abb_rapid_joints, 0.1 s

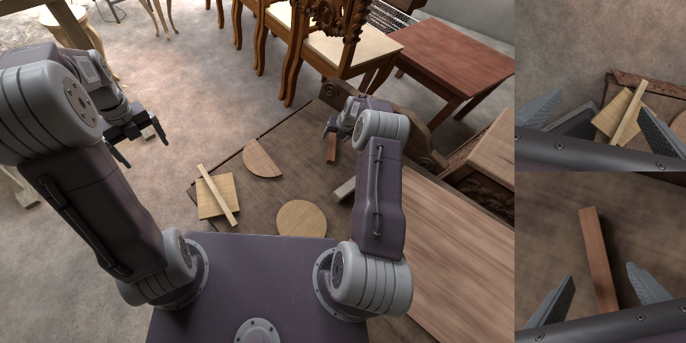R joints 10 70 58 0 32 1, 639 -294 428, 34 -6 -94, -19 -98 0, 75. L joints 27 18 102 0 60 18, 374 350 639, 0 0 -100, 71 -70 0, 110. Torso joints 268. Camera 10 4 1165, 51 3 -86, 5 -100 0
T_ROB_R: MoveAbsJ [10.5,69.9,57.9,0.0,32.2,0.7], vmax, fine, tool0;
T_ROB_R: g_MoveTo 75.0;
T_ROB_L: MoveAbsJ [27.5,17.5,102.4,0.0,59.9,17.7], vmax, fine, tool0;
T_ROB_L: g_MoveTo 110.0;
Set_torso [268.3];

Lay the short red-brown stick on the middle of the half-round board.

T_ROB_R: MoveAbsJ [10.5,74.5,54.0,0.0,31.3,0.7], vmax, fine, tool0;
